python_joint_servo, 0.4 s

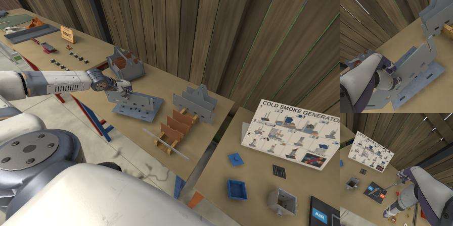R joints -43 80 89 118 93 -99 18, 363 -467 508, 0 0 -100, 100 0 0, 96, tips 15 -12 123, 21 106 124, 4 106 125, -13 107 122, -28 104 102. L joints 73 95 -99 102 66 -25 27, 463 542 179, 7 1 -100, -99 -8 -7, 0, tips 15 -40 124, 20 -55 125, 4 -51 125, -12 -48 121, -27 -49 109. Torso joints 809. Head 33 50. Camera 115 43 716, 54 35 -77, 54 -84 0
right.servo_j([-0.753, 1.393, 1.555, 2.063, 1.618, -1.720, 0.319])
right.gripper.move(0.096)
right.move_thumb(0.015, -0.012, 0.123)
right.move_index(0.021, 0.106, 0.124)
right.move_middle(0.004, 0.106, 0.125)
right.move_ring(-0.013, 0.107, 0.122)
right.move_little(-0.028, 0.104, 0.102)
left.servo_j([1.276, 1.662, -1.736, 1.783, 1.151, -0.439, 0.474])
left.gripper.move(0.000)
left.move_thumb(0.015, -0.040, 0.124)
left.move_index(0.020, -0.055, 0.125)
left.move_middle(0.004, -0.051, 0.125)
left.move_ring(-0.012, -0.048, 0.121)
left.move_little(-0.027, -0.049, 0.109)
torso.move(0.809)
head.move(0.574, 0.873)

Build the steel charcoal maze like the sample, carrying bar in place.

right.servo_j([-0.752, 1.390, 1.556, 2.064, 1.618, -1.721, 0.316])
left.servo_j([1.216, 1.620, -1.793, 1.722, 1.041, -0.327, 0.581])
left.move_thumb(0.015, -0.056, 0.118)
left.move_index(0.020, -0.045, 0.121)
left.move_middle(0.005, -0.047, 0.123)
left.move_ring(-0.012, -0.046, 0.121)
left.move_little(-0.028, -0.050, 0.110)
